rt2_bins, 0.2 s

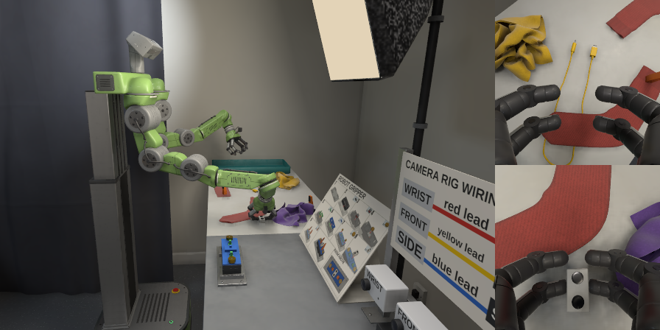R 576 -189 14, 0 58 -82, 100 0 0, 16, tips 18 -16 131, 18 16 130, -18 18 132, -18 -18 132. L 536 350 191, 37 -44 -82, -77 -64 0, 34, tips 18 25 131, 18 -25 130, -18 -25 130, -18 25 130. Base. Camera 334 -1549 604, 12 96 -25, 99 -12 2

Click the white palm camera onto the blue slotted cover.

0 128 128 131 128 128 128 223 128 128 128 128 128 128 128 127 127 128 129 128 128 128 128 128 128 128 187 128 128 128 128 128 128 128 128 128 128 128 128 128 128 128
